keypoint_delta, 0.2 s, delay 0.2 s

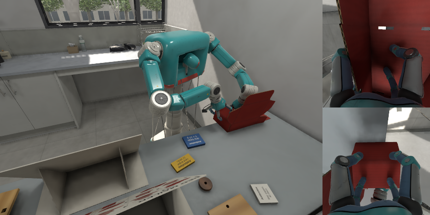R 366 524 707, 51 84 18, 33 -38 86, 81, tips 0 -46 123, 46 0 123, 0 48 122, -46 0 123. L 504 609 809, -5 97 24, 91 15 -40, 79, tips 0 47 123, 48 0 123, 0 -46 123, -34 0 122. Base. Camera 630, 0 57 82, 100 0 0

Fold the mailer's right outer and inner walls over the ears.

R545528517472502504468530476t500509499i486500498m500486499r514500498 L501512502487502508496495504t500497501i499500500m500500500r496500501 B500500500
